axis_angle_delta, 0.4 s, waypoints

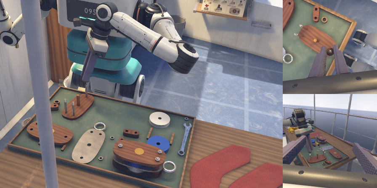R 252 -279 332, 60 80 -7, 79 -60 -7, 128. L 337 57 121, 16 -25 -96, -84 -55 1, 19. Base. Camera 1278 471 770, -80 -17 -58, -26 96 8

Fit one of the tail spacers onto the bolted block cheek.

right position: 0.0 0.0 0.0
left position: 0.1 -0.1 -2.4; rotation: 1.00 0.09 0.03 0.3; gripper: 1.1
